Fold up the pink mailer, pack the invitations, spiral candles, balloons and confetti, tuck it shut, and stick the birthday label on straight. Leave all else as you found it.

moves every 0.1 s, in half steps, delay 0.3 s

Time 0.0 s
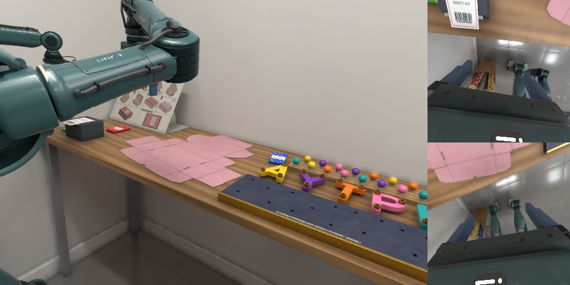C518 R449533449500600500575500434110e482505386 L363559506501600501575500433110e295502472

hold
R500494500 L500494500
R500480500e500482500 L500480500e500482500
R500464500e500464500 L500462500e500464500
R500454500e500454500 L500454500e500454500
R500456500e500456500 L500456500e500456500
R500466500e501462499 L500466500e500460500
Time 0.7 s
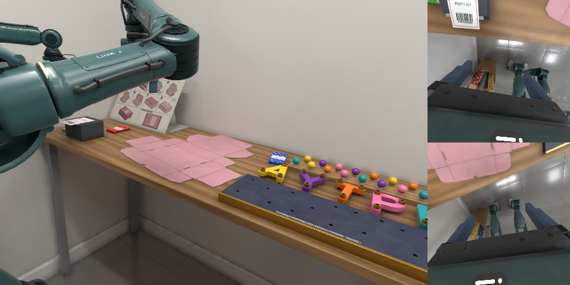C518 R449530449500600500575500434110e482504386 L363555506501600501575500433110e295501472

R500482500 L500482500e500476500
hold
hold
hold
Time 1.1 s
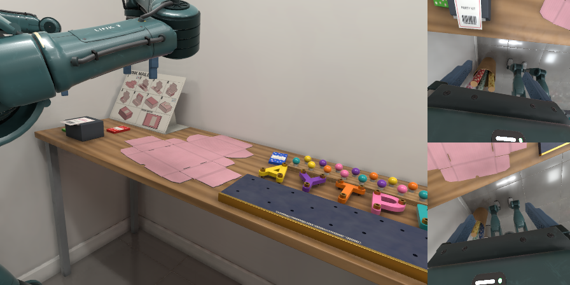C518 R449522449500600500575500434110e482495386 L363547506501600501575500433110e295491472

hold
R517526488493518513460e518506481 L500498500500500500460
R534556474486538526460e537514458 L500500500500500500460
R547578460479558539460e554534438 L501500499500500500460
R547584454478570546463e558558431 L501500499500500500460
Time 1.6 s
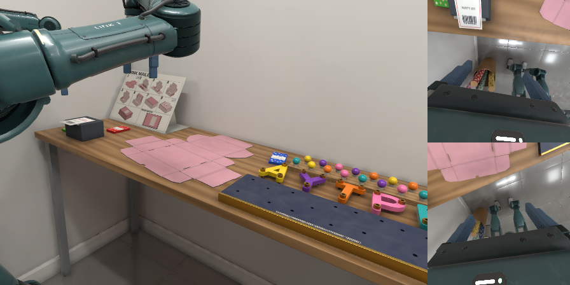C518 R449521449500600500575500434110e482494386 L363547506501600501575500433110e295491472

R542582454475578549500 L500500500500500500460
R535574458474578550500 L500500500500500500460
R526562464475578549500 L500500500500500500460
R521554470477578547500 L500500500500500500460
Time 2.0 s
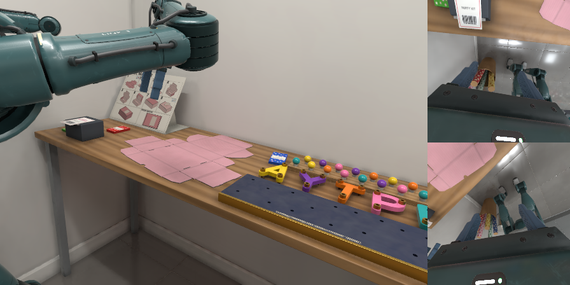C518 R458536442473596493544505410079e492501375 L363547506501600501575500433083e295491472

R518544478477578547500 L500500500500500500460
R517538488475578549500 L500500500500500500460
R516532498475578549500 L500500500500500500463
R516524504477578547500
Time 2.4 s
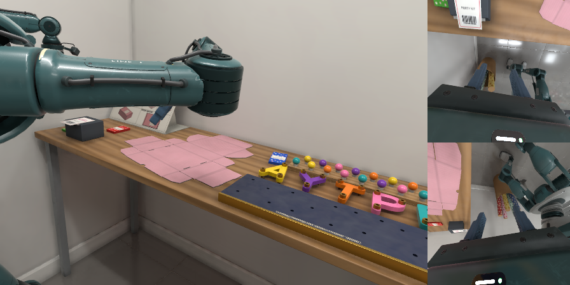C518 R464550434439579502488493401060e500516358 L363547506501600501575500433047e295491472

R517518511477576547500
R519514518477576550500
R522510527477576550500
R525506529477576550500
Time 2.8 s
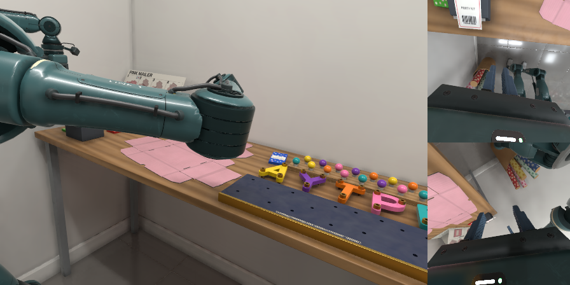C518 R467556433424557530444464426060e502526341 L363547506501600501575500433011e295491472

R526504531475576551500
R526504534474576553500e497490463
R526502534474574553500e501476479
R523500531475572551500e506458491
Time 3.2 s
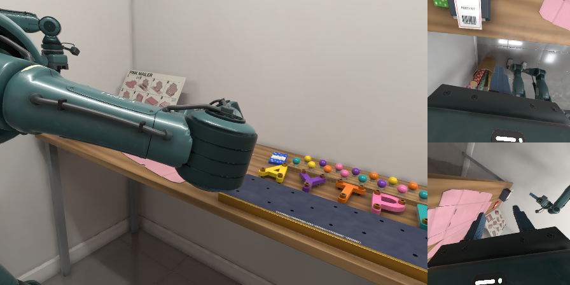C518 R472558438432538563434431471060e501530329 L363547506501600501575500433000e295491472

R517502525477566547500e510436507
R512502520478558543500
R509502517478554543500
R507506513474560547500e500386561
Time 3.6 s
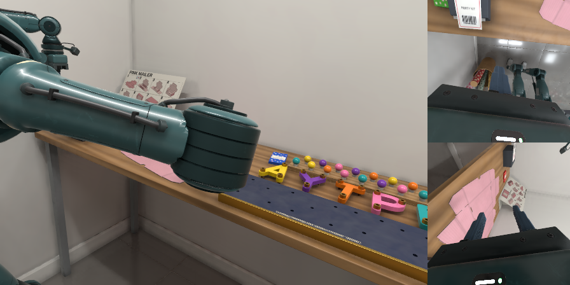C518 R477559445460532586462409516060e501526324 L363547506501600501575500433000e295491472

R509514508468568550500 L500508497500500494500
R508522500464572552500 L504532487498496476500
R506524494463574550500 L524552473496494455500
R505524489464574549500e476444565 L569560455495496436500
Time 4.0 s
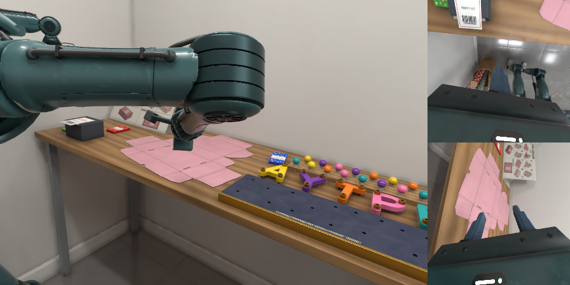C518 R478560449486538591506408539060e503506333 L363547506501600501575500433000e295491472

R508524489467574546500e489484545 L608550446492498434500
R510528487470568543500e499516535 L621528450488500449500
R508526489474564539500e505532530 L618510458484504465500e540382530
R507524490477560536500e502532532 L606506469483504483500
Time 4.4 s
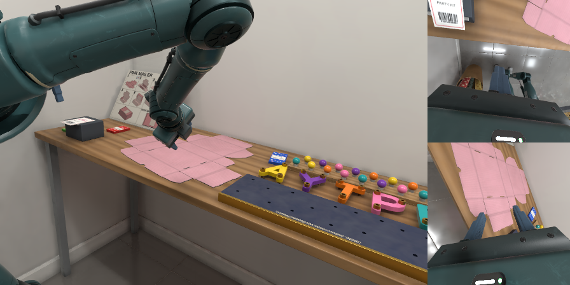C518 R480564447514561578559432543060e498488348 L369556501530595499573477436000e286514469

R506524491477556533500e496516535 L600512474477508500500
R504522493479552530500e491506538 L594512480476510510500
R501514496488536521500e493502524 L568510482483508509500
R500506497494516509500 L531504491
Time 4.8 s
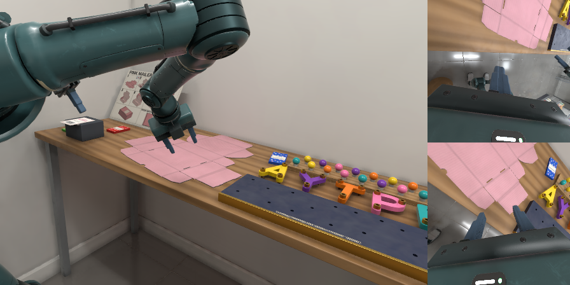C518 R482570445526580554590460517060e498493355 L393560492554583489562452439000e294499474

hold
hold
hold
L501500499
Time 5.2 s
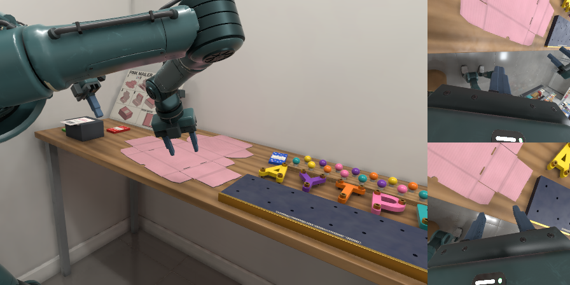C518 R483573444525589538597475495060e497494360 L406562489548584476562448441000e313489481

R500504500496512507500
R500516497486542523500
R496526496475568537500
R489528495470578543500
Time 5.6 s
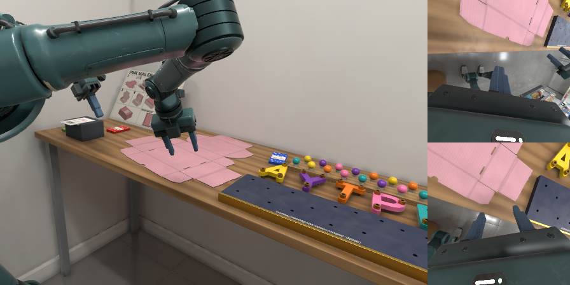C518 R483573444525589538597475495060e497494360 L406562489549584477562448441000e313489481

R482522496471572542500e485524547
R480516498477556533500
R483508497483538520500
R490504499492518509500
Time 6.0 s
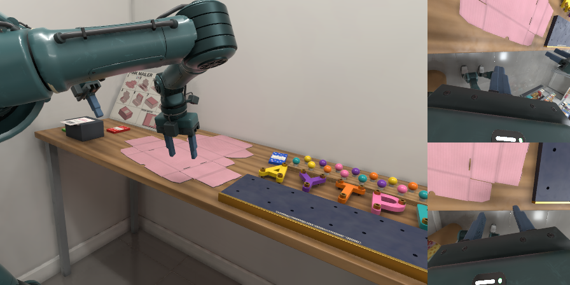C518 R481577443515598515591493458060e495498367 L406562489549584477562448441000e313488481

R497502500497506503500
hold
hold
hold
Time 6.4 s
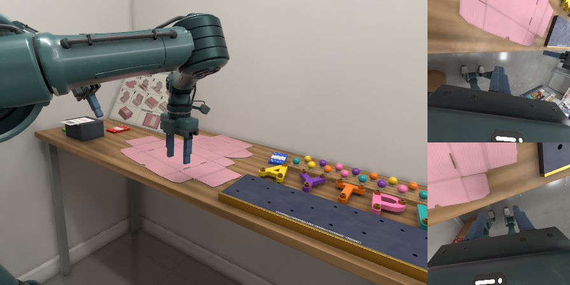C518 R478579443500600500575500433060e493501373 L406562489549584477562448441000e313489481

L497498503500498500500
L493496507
L489492512501496499500
L483488517500494497500
L478484520500492497500
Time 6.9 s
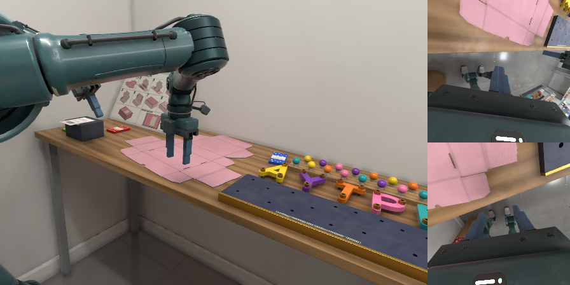C518 R478579443500600500574500433060e493501373 L406562489549584477562448441000e313489481

L474480524501492496500
L469478526500490494500e460512484
L465478527498490493500e457516481
L464478526498490493500e457524481
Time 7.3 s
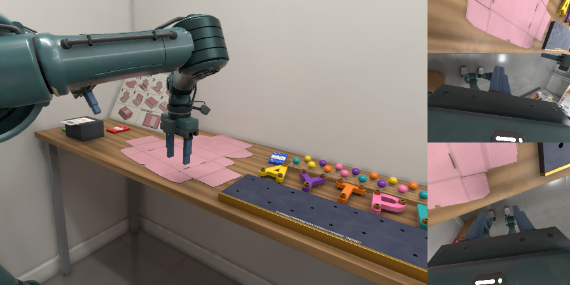C518 R478579443500600500574500433060e493501373 L403560492551583479564447444000e308490480

L464478523497488492500e453536480
R500498500 L465480519494488489500e450542477
L468484516494490486500e457546478
L473486510494492486500e461556479
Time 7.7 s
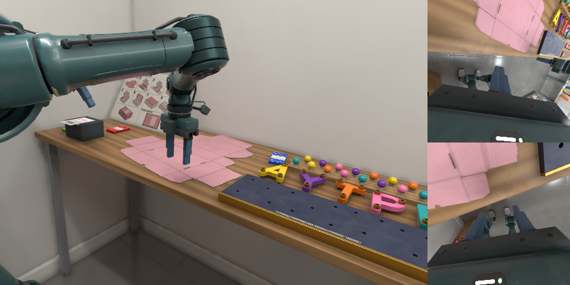C518 R478579443500600500574500433060e493501373 L396555498556581483565444449000e299494476

L479486505493496485500e467566482
L487490496488498483500
Re500500500 L498492490488502480500e486580489
L511492483488504480500e500590494
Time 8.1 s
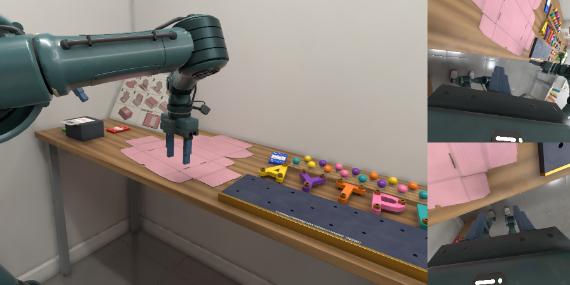C518 R478579443500600500574500433060e493501373 L389551501565574484563436456000e289504471

L522492477488508480500e510588498
L532500473488512483500e526586505
L541518472486512489500e541584512
L549542475483508500500
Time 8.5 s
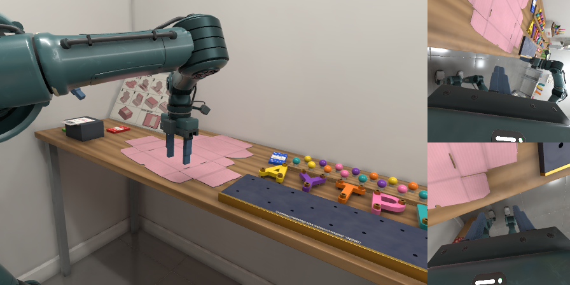C518 R478579443500600500574500433060e493501373 L388549499575563478552424461000e286521468

L552568478482506513500
L552578478482504522500e560542524
L553580474485504524500e561532526
L553576468491506527500e564524526
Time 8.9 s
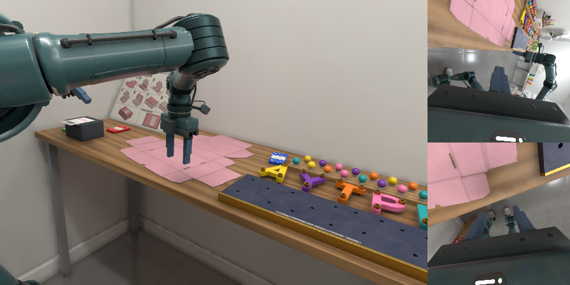C518 R478579443500600500574500433060e493501373 L397553494577554466544417466000e294538471

L555570464495508528500e568518527
L556558462500512528500e575508528
L556546462506516528500e583500530
L555534464512518528500e585492530
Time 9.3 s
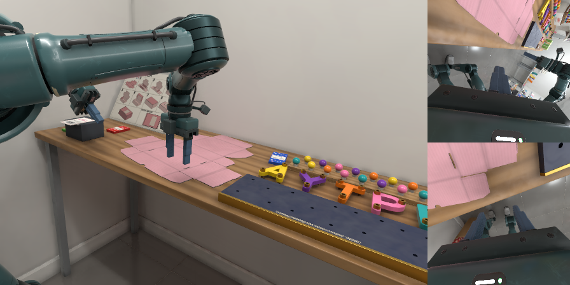C518 R478579443500600500574500433060e493501373 L408569488565562457557422473000e307546476

L550526468517518528500e585484527
L545518474520516528500e582474524
L538512484524514526500e578468520
L531508491526514525500e571466516
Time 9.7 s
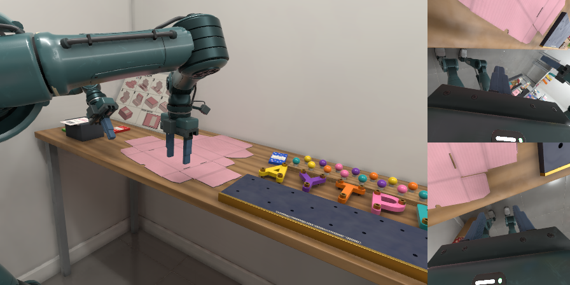C518 R478579443500600500574500433060e493501373 L420579480546576453568436464000e324547482

L527504498527512524500e567464512
L524500504529510519500e561460509
L520496508530508518500e552460506
L516494512527506518500e547462503
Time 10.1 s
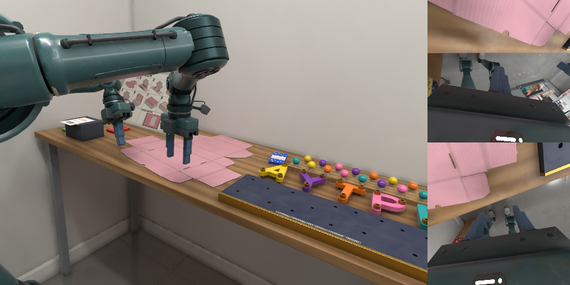C518 R478579443500600500574500433060e493501373 L428583476524590463574458447000e341541487

L513492515524504515500e542462502
L510490518523502511500e533466501
L507490515521502510500e528472500
L506492514517502508500e524478498
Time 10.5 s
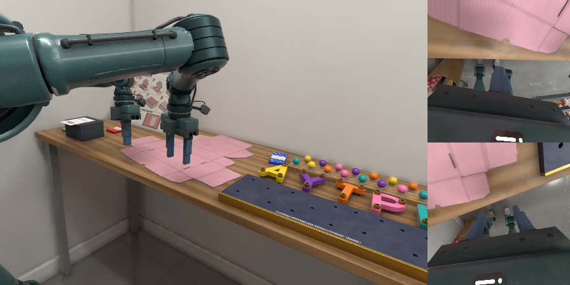C518 R478579443500600500574500433060e493501373 L433582478509598482575481436000e352532488

L504492510511502505500e516484498
L504494507509500503500e508486500
hold
hold
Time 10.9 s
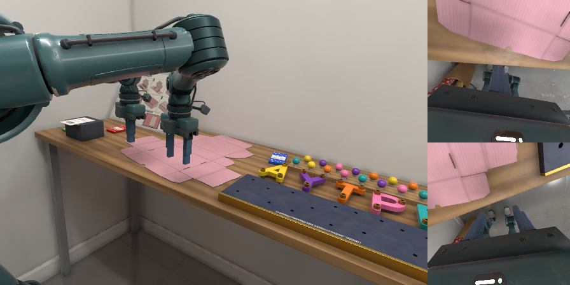C518 R478579443500600500574500433060e493501373 L434580481501600497574497433000e359526488

hold
hold
hold
B503502500
